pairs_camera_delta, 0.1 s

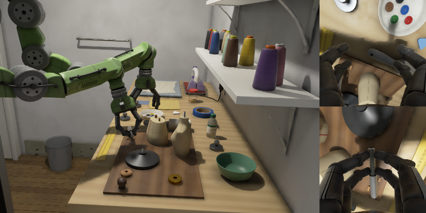R -113 103 1019, 26 95 18, -95 28 -13, 5, tips 18 -11 144, 18 9 143, -18 10 143, -18 -11 144. L -71 0 1232, -4 94 33, 92 -10 39, 89, tips 18 53 147, 18 -53 147, -18 -53 147, -18 53 147. Base. Camera 1410, 4 -94 -33

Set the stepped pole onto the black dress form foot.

R: position x=+10 y=-12 z=-22 rotation rx=-8.3 ry=-5.3 rz=-13.2 grip=-5 thumb thumb_x=+0 thumb_y=+27 thumb_z=-16 index index_x=+0 index_y=-36 index_z=-24 middle middle_x=+0 middle_y=-37 middle_z=-26 ring ring_x=+0 ring_y=+38 ring_z=-26 | L: position x=+0 y=+0 z=+0 grip=+1 thumb thumb_x=+0 thumb_y=+0 thumb_z=+0 index index_x=+0 index_y=+0 index_z=+0 middle middle_x=+0 middle_y=+0 middle_z=+0 ring ring_x=+0 ring_y=+0 ring_z=+0 | base forward=+0 left=+0 turn_left=+0.0
